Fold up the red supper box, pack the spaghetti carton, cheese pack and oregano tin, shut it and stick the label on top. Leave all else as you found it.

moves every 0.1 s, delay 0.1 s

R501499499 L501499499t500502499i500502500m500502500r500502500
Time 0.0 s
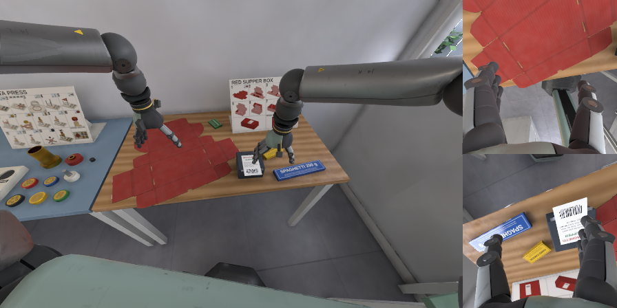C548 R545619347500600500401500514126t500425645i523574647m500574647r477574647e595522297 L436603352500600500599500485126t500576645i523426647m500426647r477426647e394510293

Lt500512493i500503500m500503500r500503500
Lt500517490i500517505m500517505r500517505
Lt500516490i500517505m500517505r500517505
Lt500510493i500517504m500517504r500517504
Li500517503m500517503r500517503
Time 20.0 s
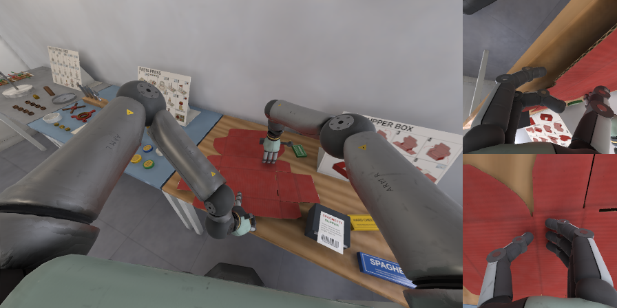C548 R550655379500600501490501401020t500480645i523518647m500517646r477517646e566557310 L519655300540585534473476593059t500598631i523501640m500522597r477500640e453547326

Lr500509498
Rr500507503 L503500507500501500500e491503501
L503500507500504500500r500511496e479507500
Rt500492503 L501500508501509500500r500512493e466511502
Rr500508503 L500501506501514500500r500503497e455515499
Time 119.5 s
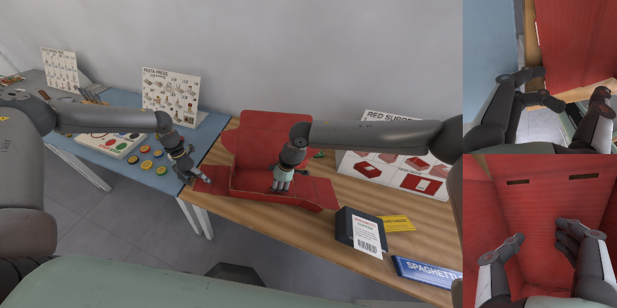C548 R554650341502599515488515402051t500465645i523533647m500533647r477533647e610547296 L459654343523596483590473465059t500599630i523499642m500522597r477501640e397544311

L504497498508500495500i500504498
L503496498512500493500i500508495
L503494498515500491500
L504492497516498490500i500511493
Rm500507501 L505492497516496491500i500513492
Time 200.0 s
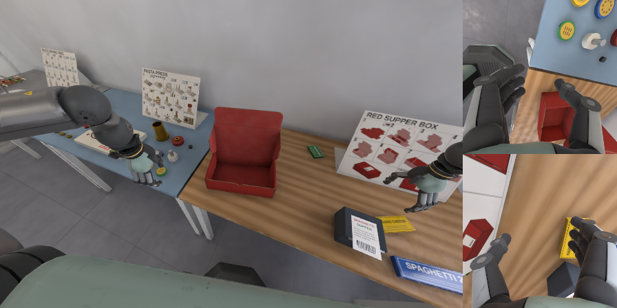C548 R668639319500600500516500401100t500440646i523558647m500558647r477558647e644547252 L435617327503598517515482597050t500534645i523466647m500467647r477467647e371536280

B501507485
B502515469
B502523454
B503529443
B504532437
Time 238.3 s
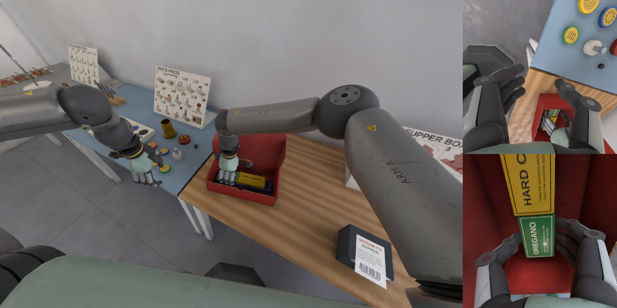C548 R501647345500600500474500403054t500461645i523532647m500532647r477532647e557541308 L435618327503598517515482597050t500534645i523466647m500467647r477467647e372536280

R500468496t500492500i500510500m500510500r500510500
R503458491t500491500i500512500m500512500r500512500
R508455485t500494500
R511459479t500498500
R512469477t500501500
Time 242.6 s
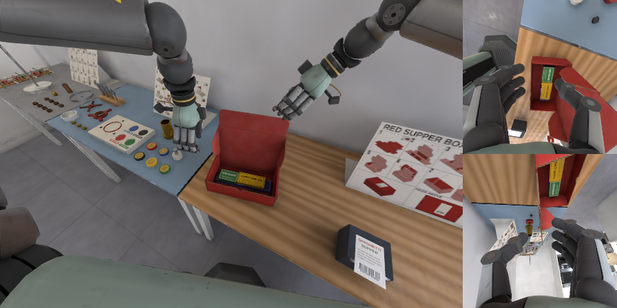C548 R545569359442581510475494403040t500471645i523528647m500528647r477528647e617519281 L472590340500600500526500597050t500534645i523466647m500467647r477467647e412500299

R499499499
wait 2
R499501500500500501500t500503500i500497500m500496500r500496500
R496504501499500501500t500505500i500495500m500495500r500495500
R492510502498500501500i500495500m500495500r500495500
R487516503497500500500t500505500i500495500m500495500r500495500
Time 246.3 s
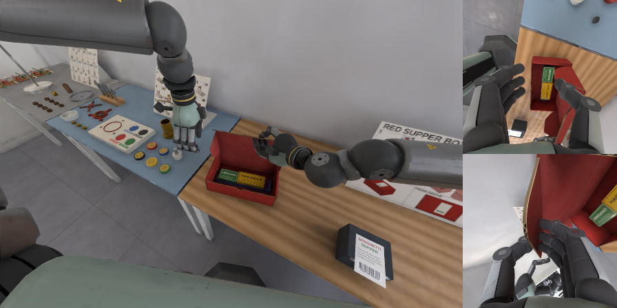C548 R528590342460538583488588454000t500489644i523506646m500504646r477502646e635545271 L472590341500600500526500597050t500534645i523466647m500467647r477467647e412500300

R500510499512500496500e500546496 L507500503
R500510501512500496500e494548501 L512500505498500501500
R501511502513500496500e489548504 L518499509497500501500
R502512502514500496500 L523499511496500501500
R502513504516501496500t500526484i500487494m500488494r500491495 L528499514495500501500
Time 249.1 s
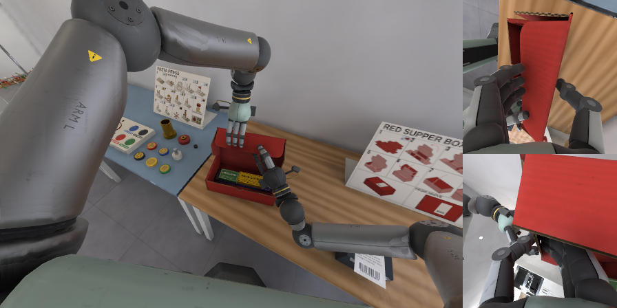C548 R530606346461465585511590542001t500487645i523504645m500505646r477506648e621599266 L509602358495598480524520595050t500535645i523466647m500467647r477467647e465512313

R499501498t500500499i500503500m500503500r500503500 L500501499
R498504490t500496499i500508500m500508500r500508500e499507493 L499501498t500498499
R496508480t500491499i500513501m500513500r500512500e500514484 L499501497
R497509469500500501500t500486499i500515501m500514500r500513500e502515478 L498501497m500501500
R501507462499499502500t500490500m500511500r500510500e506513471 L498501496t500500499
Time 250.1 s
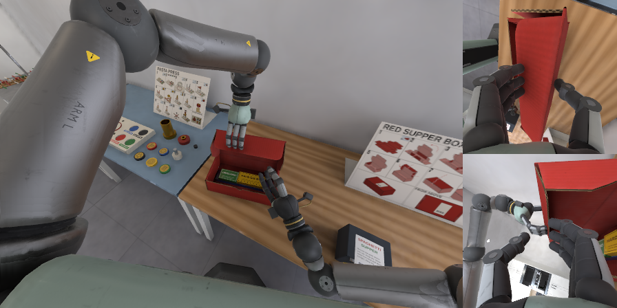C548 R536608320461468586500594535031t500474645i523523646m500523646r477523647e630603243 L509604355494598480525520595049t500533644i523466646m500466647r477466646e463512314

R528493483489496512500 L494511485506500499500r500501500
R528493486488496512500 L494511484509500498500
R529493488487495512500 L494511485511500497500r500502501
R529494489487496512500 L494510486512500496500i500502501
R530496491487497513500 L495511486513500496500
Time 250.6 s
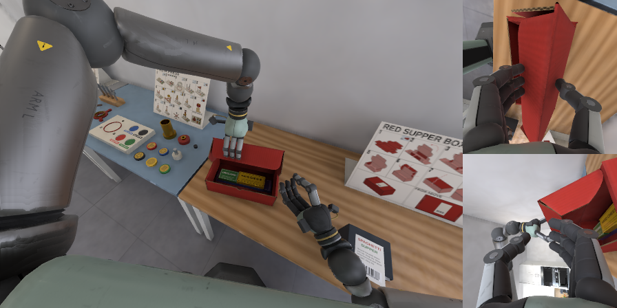C548 R553605310460479589477596512031t500475645i523523646m500523646r477523647e643584228 L507609348498600493526507596051t500535645i523467646m500467647r477467646e448511315

R530498493487497513500 L495512487513500496500
R531499495487498513500 L495512489512500496500t500499499i500501500
R530501496487498513500 L496511490511500497500r500501500
R530502496487498512500 L496510491510500497500
R529502497488499512500 L497509493509500497500t500498500
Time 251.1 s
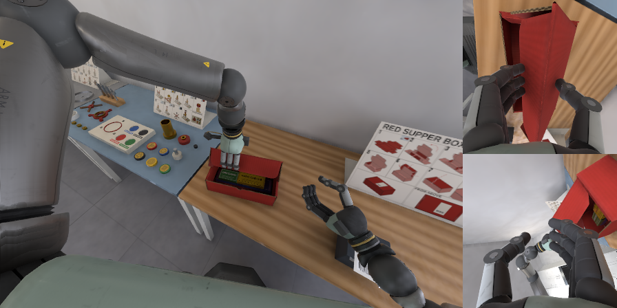C548 R570605307458492591454587486031t500475645i523523646m500523646r477523647e649561214 L505615342504599516526484595050t500535645i523467647m500467647r477467647e437511315

R525501497489499511500 L497508494508500498500
R517501498492499507500 L498505497505500499500
R510500499495500504500 L498503499
R504500499
hold
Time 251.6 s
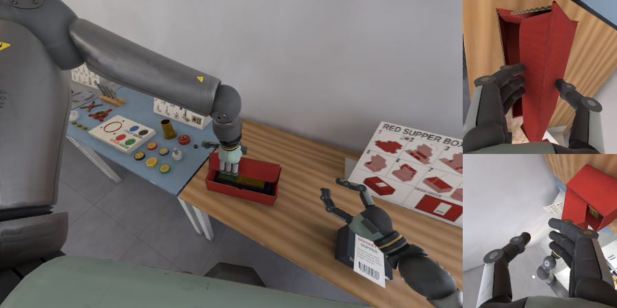C548 R582606306457502590441575471031t500475645i523523646m500523646r477523647e648548206 L504617340507596526525473593050t500535645i523467647m500467647r477467647e435512315

R499500499500500500500
hold
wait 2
R498499500 Li500500499r500500499
hold
R498499500
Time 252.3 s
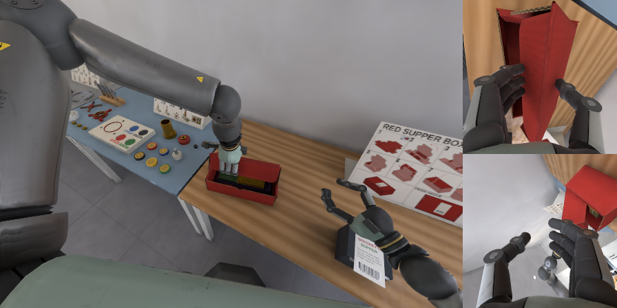C548 R582606306457502590440574470031t500475645i523523646m500523646r477523647e648548206 L504617340507596526525473593050t500535645i523467646m500467647r477467646e435512315

Lr500501500
Li500501500
hold
R499499499500500501500 L499501499501500500500
R501499499498500503500 L499503498503500499500i500501501r500501501
R503499498496500506500 L498506496506500498500
R505499496494501510500 L498510493509500498500e506501501
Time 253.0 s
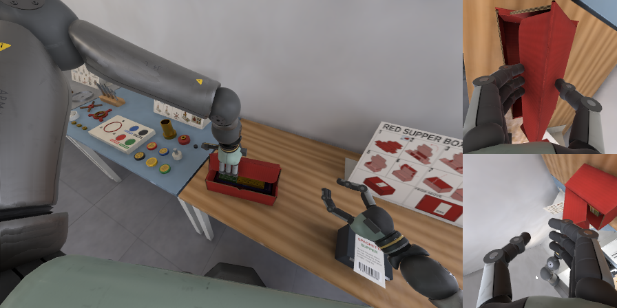C548 R583606306457502590438572469031t500475645i523523646m500523646r477523647e648548206 L504618339508595529525470592050t500535645i523466647m500467647r477466647e435512315

R507499495493501514500 L498512491512500497500r500502500e511502502
R508499495492501516500e498493492 L498513491513500497500
R508500495491501516500e497495491 L498513492511500497500
R507499495491501516500 L498512492510500497500m500501499
R507499495491501516500 L499510493508500497500
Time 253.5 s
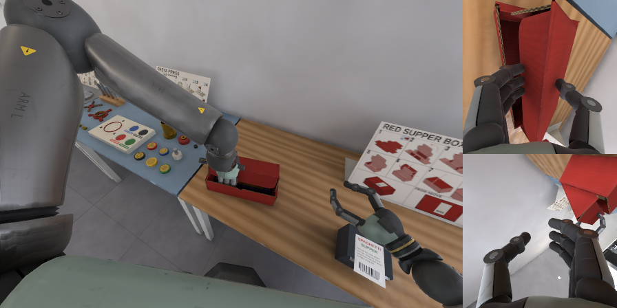C548 R587606304458504591421546461031t500475645i523523646m500523646r477523647e647544202 L504624336512587548522451584051t500535645i523467647m500467647r477467647e440513317

R508499495491501517500 L499509493506500498500i500502500
R508499495492501517500 L498507494502500499500m500501500
R508499495492501516500 L498504495496500501500t500496500
R508499495491501515500 L497500497490500502500t500496499i500502499
R507498495491501516500 L497497499486500504500t500493499i500504499m500502500r500504499
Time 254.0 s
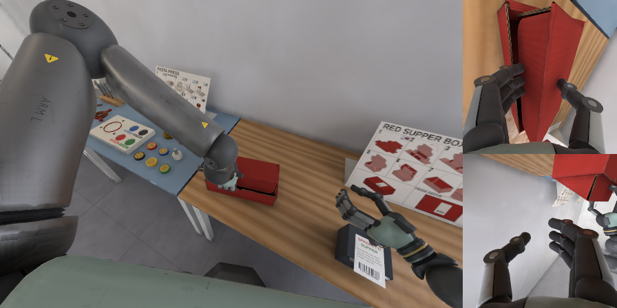C548 R592606301458507590410512457031t500475645i523523646m500523646r477523647e645540199 L503628333513586549522449583054t500538645i523466647m500467646r477466647e444516318

R506499495492501514500 L496496499484500505500t500492499
R505499496494500511500 L497496500484500504500i500503500
R503499498497500507500 L497497500487500503500i500502500r500502500
R500499499499500503500 L497498499492500502500
R499499499 L497499499496500501500
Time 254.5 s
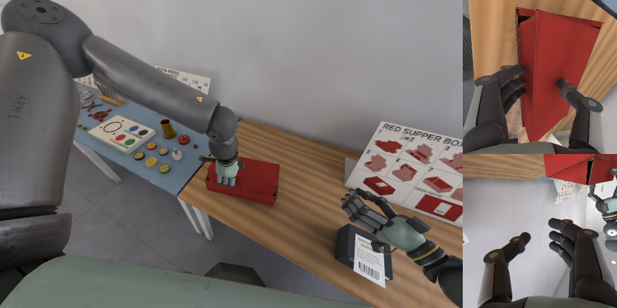C548 R595606300457508590410488458031t500475645i523523646m500523646r477523647e644536196 L502626332507596525525474593051t500537645i523468647m500468646r477468646e436515317

Lt500493499i500503500m500502500r500503500e502498499
hold
Lt500496499
Li500501499m500501500r500501499
R499499499499500501500 L498501498499500500500t500498500m500499501
R500500498498501503500 L498502496497500501500m500499500
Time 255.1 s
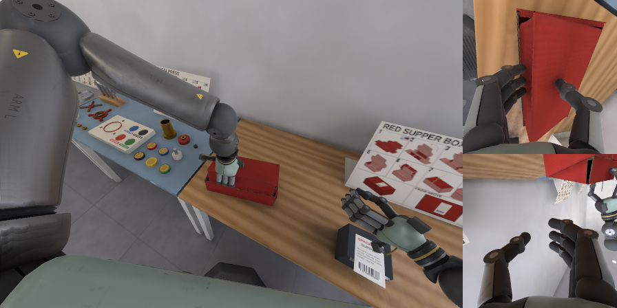C548 R595606300457508590410488458031t500475645i523523646m500523646r477523647e644536196 L502626332506597523525476594049t500536645i523469647m500469646r477469647e436515317

R502500497497501506500 L497503494494500502500t500498500
R504501496495501511500 L496504491491500502500t500498500i500497501m500499500r500497501
R506502496494501515500 L496506489489500502500t500497500
R505502496494501514500 L497506490491500502500
R502500497496501508500 L498504494495500502500t500496500i500499500
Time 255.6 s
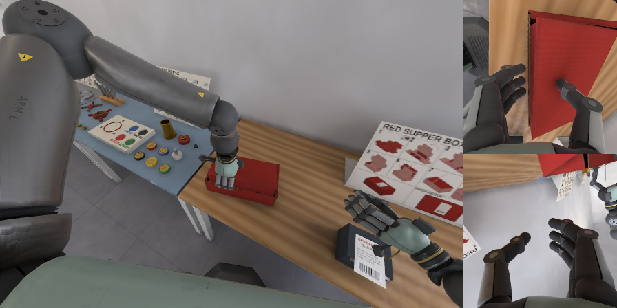C548 R597607298457508590413470461031t500475645i523523646m500523646r477523647e644536196 L501628329503599511526488596052t500537645i523468647m500468647r477468647e436517318

hold
Lt500496500
L499499499t500496499
Lt500496499
Lt500496499
hold
Lt500498500
R499499499500500501500 L499500499t500499500
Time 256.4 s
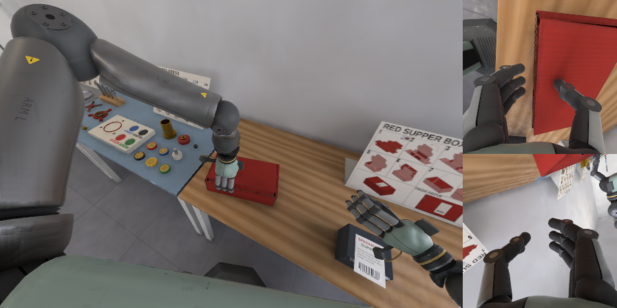C548 R598607298457509590415463463031t500475645i523523646m500523646r477523647e643535196 L500629327502600507526493596048t500533644i523467647m500468647r477467647e436517318

R500500498499500503500 L498502498499500500500
R502501497497501506500 L497505496497500500500
R504502496495501511500 L497507495496500501500t500500501
R506502495493502515500 L497508495496500501500
R507502495492502517500 L498508497497499501500
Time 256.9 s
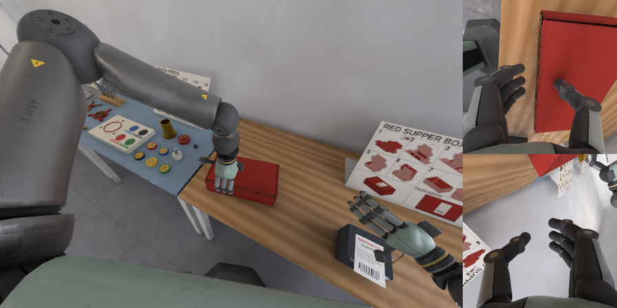C548 R600608297457509590420450467031t500475645i523523646m500523646r477523647e643535196 L500631326501600503526497596049t500534645i523467647m500468647r477467647e436519319

R506502495492501517500 L499508498t500499500
R506502495493501516500 L499506498499500500500
R507502495493502517500
R507502495492502517500 L498492499
R506502495492502516500 L498481499t500500499
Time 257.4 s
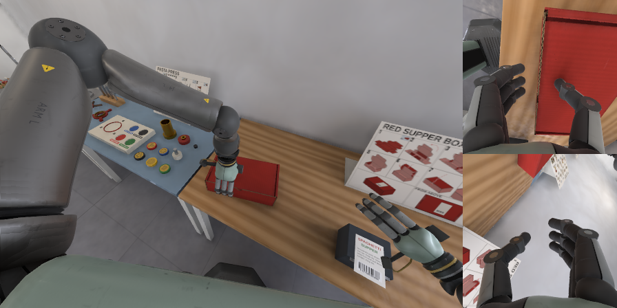C548 R604610294457508590441422479031t500475645i523523646m500523646r477523647e643535195 L500633325500600500526500597049t500534645i523467647m500468647r477467647e437521320

R506502495493502515500 L499472499
R505501495494501513500 L500470499t500501500
R503501496496501509500 L499476500
R501501498498501505500 L499485499
L499493499
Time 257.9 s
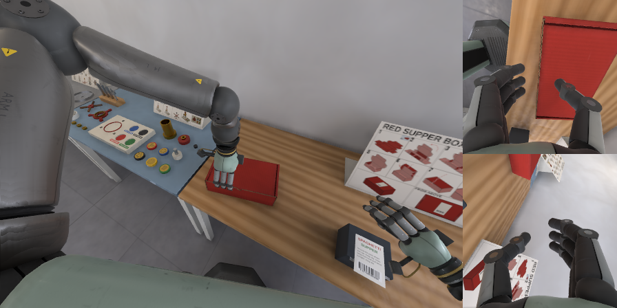C548 R607611293458509590460409490031t500475645i523523646m500523646r477523647e643535195 L499620326500600500526500597049t500535645i523467647m500468647r477467647e434514316

R499499499
R499498499500500500500 L499499500
hold
R499499499
hold
R499500499500500501500 L497499503500499500500t500496500i500504500m500504500r500504500e501497499
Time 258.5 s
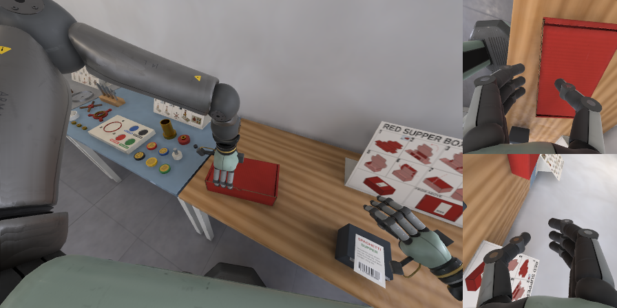C548 R608611292458509590461408491031t500475645i523523646m500523646r477523647e643535195 L500619325500600500526500597050t500535645i523467647m500468647r477467647e434513316

R501501499498500503500 L493498509501498500500t500493500i500507500m500507500r500507500
R503502499496501507500 L486497519502495500500t500490500i500510500m500510500r500510500
R504504498495501512500 L478497531503492500500t500489500i500511500m500511500r500511500
R504506498494502515500 L472496539504491499500t500496499i500502499m500502499r500502499
R504507499493502516500 L470495543504490499500t500488496i500507498m500506498r500507498
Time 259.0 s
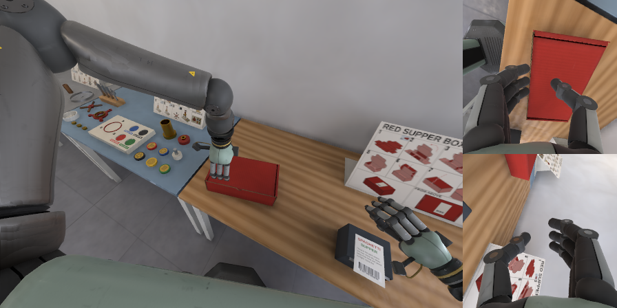C548 R609613292457509590472404496031t500475645i523523646m500523646r477523647e643536195 L494619334500600503519497598031t500526645i523476647m500477647r477477647e430513315

R502507499493502516500 L470495543504490500500t500498500i500503500m500503500r500503500
R499508500493502515500 L470495544505490500500i500500501m500499500r500500501e491501498
R497506500495501512500 L471495543505490500500t500492498i500504499m500504499r500504499e492503499
R498503499497501507500 L472495541505490500500t500501501i500501500m500500501r500501500e490512502
R499501499 L477496533504491500500t500499500m500499501r500501500e494513504
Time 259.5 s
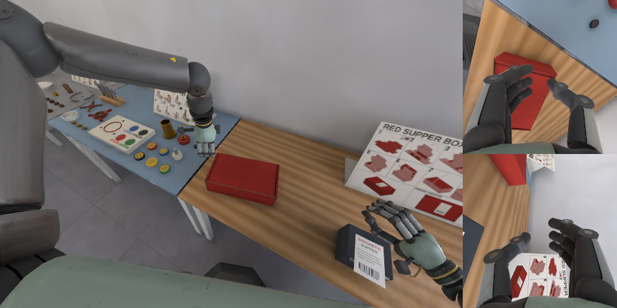C548 R610617292458508590500400509031t500475645i523523646m500523646r477523647e645540197 L478616359500599510499490599022t500520644i523480646m500481646r477481646e422514313

L483497522502494500500t500493498i500504499m500503499r500504499
L491498512502497500500t500501501i500500501m500501500r500500501
R499499499 Lt500498500i500501500m500502500r500501500
Lt500504502i500499501m500499501r500498501
Lt500503501
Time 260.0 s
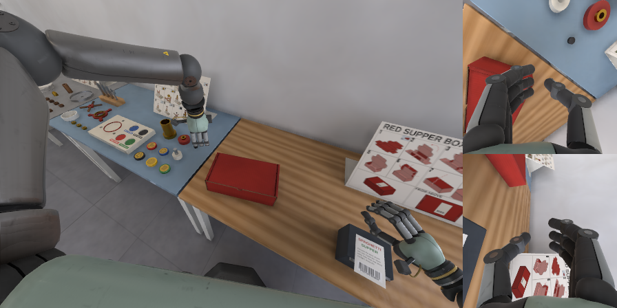C548 R610617292458508591502401510031t500475645i523523646m500523646r477523647e645540197 L471615370498599514490486598017t500517644i523483646m500482646r477483646e419518314

hold
B499502496
B495508484
B489516467
R497498497500500500500 B485523452
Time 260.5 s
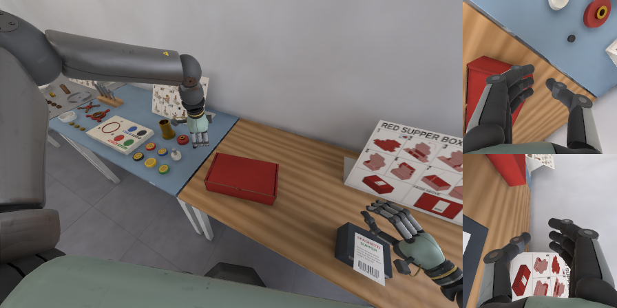C548 R610617292458509590502401510031t500475645i523523646m500523646r477523647e644540196 L471615370498599514490486598020t500519645i523482647m500482647r477482647e418518313

B482528441
B480531436
B480532435
B482529440
B484524450
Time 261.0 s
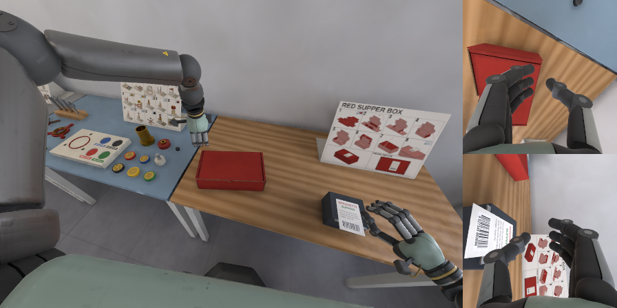C548 R610617292458508590502401510031t500475645i523523646m500523646r477523647e645540198 L471615370498599514490485598020t500519645i523482647m500482647r477482647e419518315

B488518463
B494510479
hold
hold
hold
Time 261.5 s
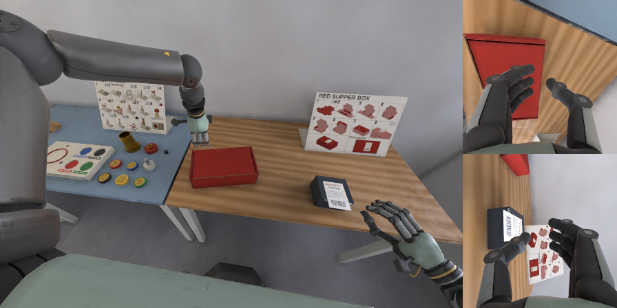C548 R610617293458509591502401510031t500475645i523523646m500523646r477523647e646541198 L471615370498599514490486598020t500519645i523482647m500482647r477482647e420518315

hold
hold
hold
hold
hold
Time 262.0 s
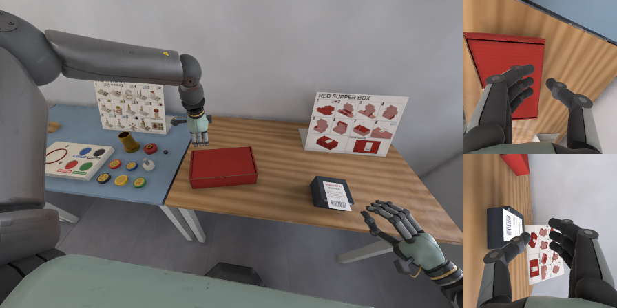C548 R610617292458509590502401510031t500475645i523523646m500523646r477523647e645540197 L471615370498599514490485598020t500519645i523482647m500482647r477482647e419518314

hold
hold
R503504496
R507512492
R509524490
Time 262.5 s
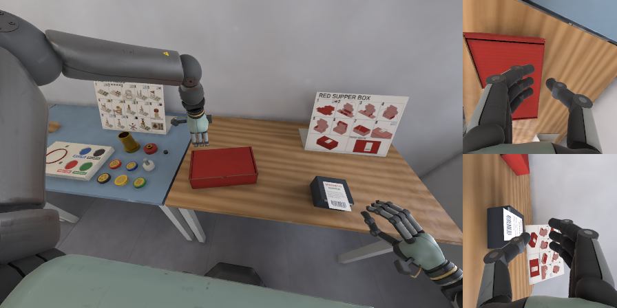C548 R611618292458509590502401510031t500475645i523523646m500523646r477523647e645541197 L471615370498599514490486598020t500519645i523482647m500482647r477482647e419518314

R507533490500499500500
R497534499
R488530508
R488519510
R492510507
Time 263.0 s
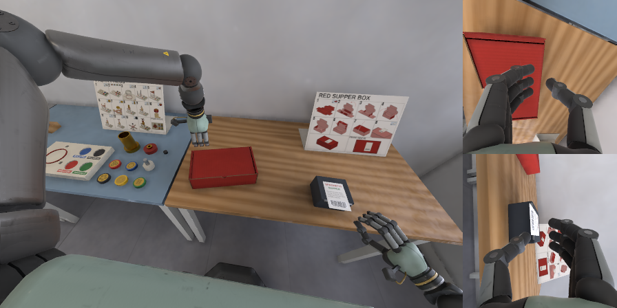C548 R611634290457508590502401510031t500475645i523523646m500523646r477523647e648555208 L471615370498599514490486598020t500519645i523482647m500482647r477482647e419518314

R496503503
hold
hold
hold
hold
R496499506t500502500i500499500m500499500r500498500
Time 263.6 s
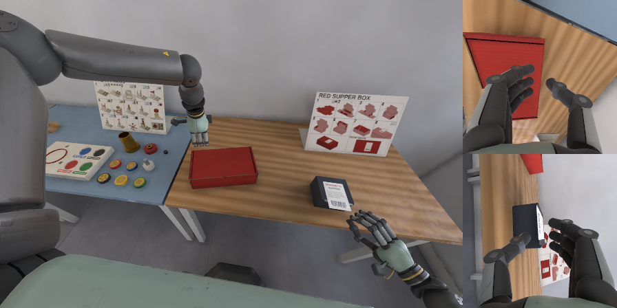C548 R609637293457509590502401510031t500475645i523523646m500523646r477523647e648558210 L471615370498599514490486598020t500519645i523482647m500482647r477482647e419518314

R493500512t500505500i500495500m500496500r500495500
R491501516r500495500 L498501499
R491501517t500505500i500495500m500496500r500495500
R491500516t500505500i500495500m500496500r500495500 L498501499
R492500513t500505500i500495500m500496500r500495500 L498501499
